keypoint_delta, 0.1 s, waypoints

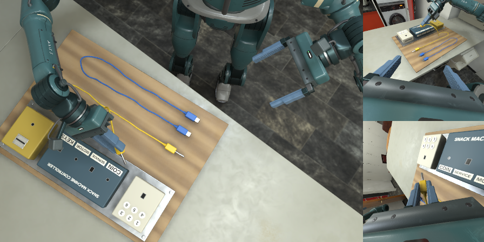R -153 834 87, 58 64 -50, -77 62 -10, 17. L 206 741 232, -80 51 -31, -26 17 95, 110. Base. Camera 2016, 1 98 18, 100 -1 0

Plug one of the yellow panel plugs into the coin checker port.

R432471520456527484496509516 L500500500 B500499501
